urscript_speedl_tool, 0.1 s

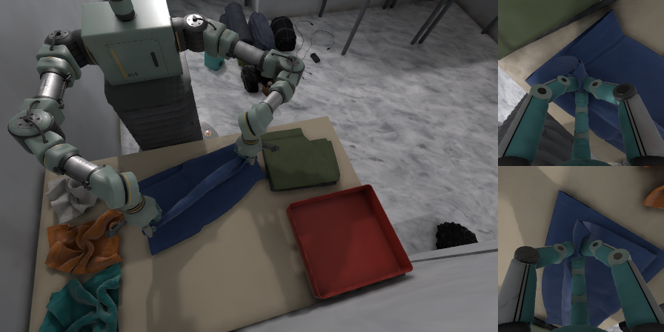R -272 798 181, 3 99 -10, -35 11 93, 6, tips 0 -18 144, 9 0 146, -5 -2 146. L 36 822 445, -2 100 8, 28 8 -96, 5, tips 0 11 146, 8 -5 146, -10 -4 145. Base. Camera 897, 4 90 44, 100 -5 0

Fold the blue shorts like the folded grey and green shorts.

speedl(in_tool([-0.012, -0.042, 0.054, 0.02, 0.02, -0.09]), a=5) # right
rq_move(210) # right
set_thumb([0.000, 0.000, 0.000]) # right
set_index([0.000, 0.000, 0.000]) # right
set_middle([0.000, 0.000, 0.000]) # right
speedl(in_tool([-0.005, 0.043, 0.019, 0.48, 0.00, -0.12]), a=5) # left
rq_move(208) # left
set_thumb([0.000, 0.000, 0.000]) # left
set_index([0.000, 0.000, 0.000]) # left
set_middle([0.000, 0.000, 0.000]) # left
set_base([0.000, 0.000, 0.00])
